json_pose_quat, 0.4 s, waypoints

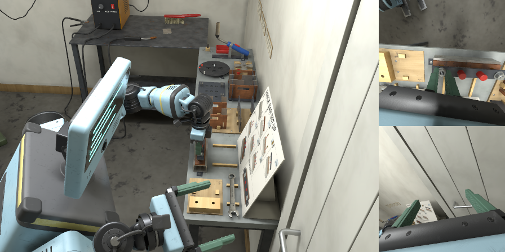R 412 -342 1261, 99 8 -7, 5 -96 -28, 110. L 585 201 918, 0 0 -100, 53 85 0, 16. Base. Camera 212 -747 1827, 26 75 -61, 95 -32 1
{"right": {"position": [0.412, -0.342, 1.261], "rotation": [0.125, -0.727, 0.078, -0.671], "gripper": 0.110}, "left": {"position": [0.585, 0.201, 0.918], "rotation": [0.001, 0.274, 0.962, -0.001], "gripper": 0.016}, "base": [0.000, 0.000, 0.000]}

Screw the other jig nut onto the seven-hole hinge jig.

{"right": {"position": [0.413, -0.342, 1.260]}, "left": {"position": [0.583, 0.203, 0.916], "rotation": [-0.001, 0.274, 0.962, 0.000], "gripper": 0.000}}
